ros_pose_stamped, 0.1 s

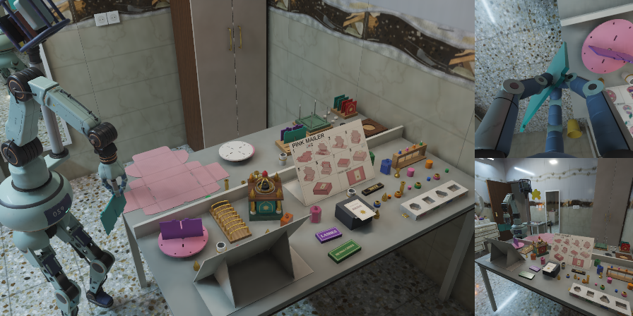R 497 -32 301, 0 0 -100, 98 22 0, 1, tips 0 -9 146, 6 6 145, -5 6 146. Base. Camera 1465 -938 1271, -37 74 -56, 90 43 -4
pose: {position: {x: 0.4970, y: -0.0319, z: 0.3008}, orientation: {x: -0.624, y: -0.781, z: 0.001, w: 0.001}}
gripper: {position: 0.0006}
thumb: {thumb_x: 0.0000, thumb_y: -0.0094, thumb_z: 0.1465}
index: {index_x: 0.0061, index_y: 0.0055, index_z: 0.1447}
middle: {middle_x: -0.0045, middle_y: 0.0056, middle_z: 0.1459}
base: {forward: 0.0000, left: 0.0000, turn_left: 0.000}

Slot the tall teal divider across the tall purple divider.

pose: {position: {x: 0.4956, y: -0.0316, z: 0.3018}, orientation: {x: -0.624, y: -0.781, z: 0.001, w: 0.000}}
gripper: {position: 0.0178}
thumb: {thumb_x: 0.0000, thumb_y: 0.0117, thumb_z: 0.1338}
index: {index_x: -0.0144, index_y: -0.0089, index_z: 0.1281}
middle: {middle_x: 0.0174, middle_y: -0.0104, middle_z: 0.1269}
base: {forward: 0.0564, left: -0.0141, turn_left: 0.005}
